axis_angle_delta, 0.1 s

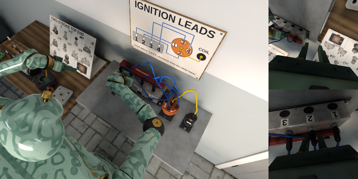R 624 77 118, 74 9 -67, -13 99 -1, 26. L 434 336 208, 58 -27 -77, 3 95 -31, 33. Base. Camera 166 -280 948, 41 30 -86, 57 -82 -1

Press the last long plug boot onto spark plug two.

right position: -2.1 -0.1 2.0; rotation: -0.03 0.33 -0.94 0.4; gripper: 2.7
left position: 0.0 0.0 0.0
base: 0.0 0.0 0.0
